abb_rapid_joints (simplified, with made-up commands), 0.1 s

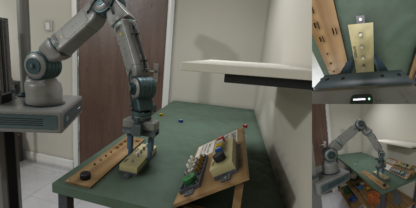R joints 19 46 -21 106 28 33 -126, 468 -286 829, 0 0 -100, 93 -37 0, 57. Torso joints 536. Base. Camera 451 -1056 1164, 8 98 -20, 100 -7 6
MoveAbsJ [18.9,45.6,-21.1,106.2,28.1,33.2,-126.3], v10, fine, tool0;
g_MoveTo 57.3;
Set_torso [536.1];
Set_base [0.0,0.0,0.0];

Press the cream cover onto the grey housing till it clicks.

g_MoveTo 72.3;
